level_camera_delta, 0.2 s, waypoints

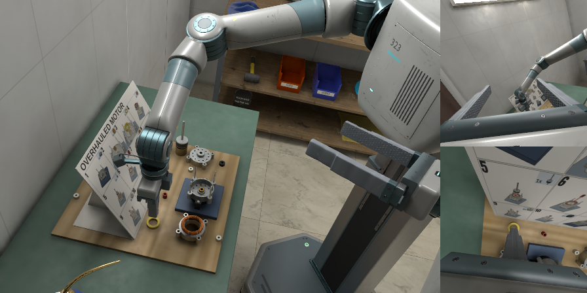R -69 896 667, 0 100 0, 17 0 99, 0. L 234 392 461, -76 7 65, 64 27 72, 128. Base. Camera 1783, 9 68 73, 99 -13 0

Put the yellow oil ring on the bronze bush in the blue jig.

R500509500500500500538 L500500500500500500500 B500500500
